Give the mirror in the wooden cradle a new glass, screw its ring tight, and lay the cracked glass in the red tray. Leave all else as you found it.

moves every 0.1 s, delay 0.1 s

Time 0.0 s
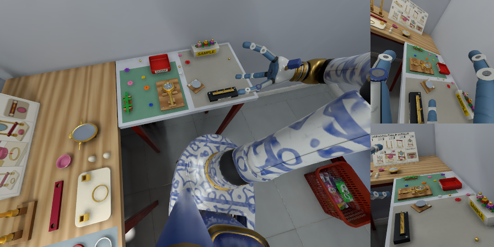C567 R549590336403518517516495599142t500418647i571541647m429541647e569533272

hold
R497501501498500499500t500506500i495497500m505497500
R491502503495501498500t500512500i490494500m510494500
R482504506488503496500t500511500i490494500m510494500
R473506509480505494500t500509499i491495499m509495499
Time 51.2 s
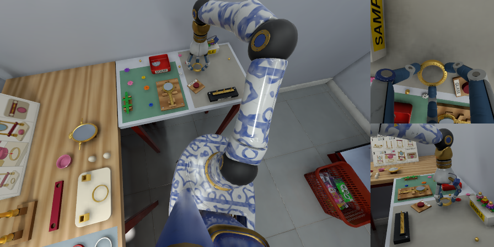C567 R515635392500600500493500400053t500466646i530517646m471517646e549555320

hold
hold
R500494500500499500500
R499488499500497500500
R492483493500494500500
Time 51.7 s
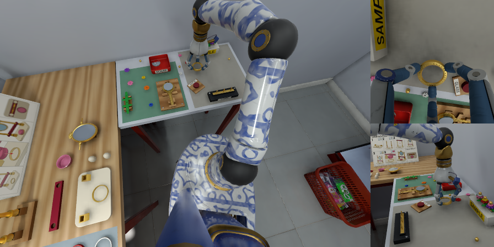C567 R515634392500600500495500400053t500466646i530517646m471517646e549554320

R482480486500489500500
R471484477500484500500
R464491470500479500500e495490489
R461496467499476500500e494491490
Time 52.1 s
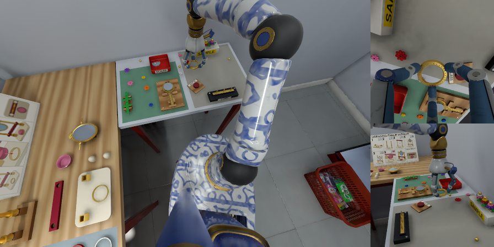C567 R505627384500600500514500401053t500466646i530517646m471517646e547549315

R461498467499475500500e492492492
R460500467499475500500
R461502468500476501500
R465504471500480501500
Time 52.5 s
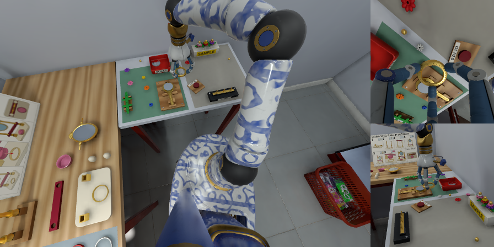C567 R488627369501600500550500413053t500466646i530517646m471517646e543546312

R470508475499484500500
R478513483499488500500
R488516490500492501500
R495514495500495501500
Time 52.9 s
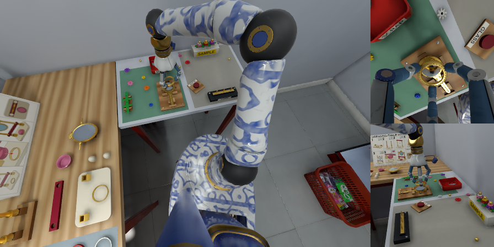C567 R478630360501600500567500426053t500466646i530517646m471517646e540547312

R498509498
R500505500500499500500
hold
hold
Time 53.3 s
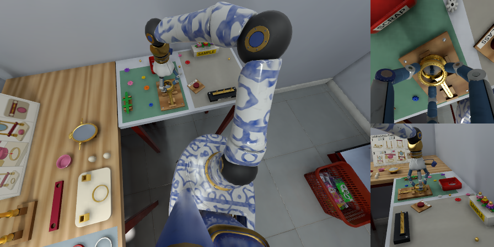C567 R476635359500600500571500429053t500466646i530517646m471517646e539548314

hold
R501501501
R502504501
R501505501
R501504500
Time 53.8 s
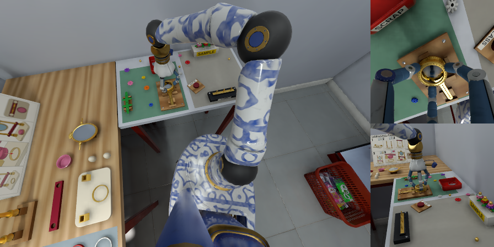C567 R477636359500600500571500429053t500466646i530517646m471517646e539548314

R500503500
R500503500
hold
hold
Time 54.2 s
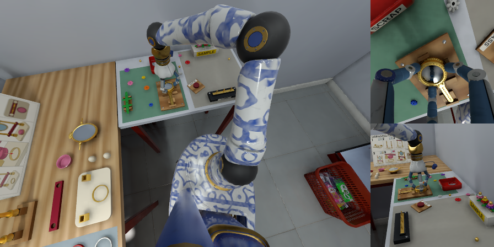C567 R477638359500600500571500429052t500466646i530517646m471517646e539549315

R500500500500508500500
R500500500500518500500
R500500500500533500500
R500500500500546500500
